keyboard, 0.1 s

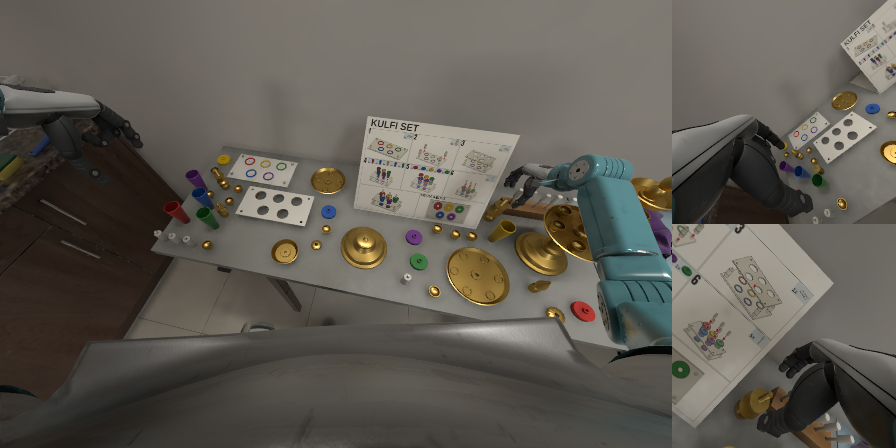R 533 528 428, 0 100 0, 21 0 98, 66, tips 15 6 125, 24 87 126, 7 87 125. L -369 267 294, 0 100 0, -15 0 -99, 50, tips 15 -2 125, 15 -91 126, 6 -43 74. Base. Head -3 59. Camera 662, 0 85 52, 100 0 0

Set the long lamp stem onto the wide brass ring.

R> f3
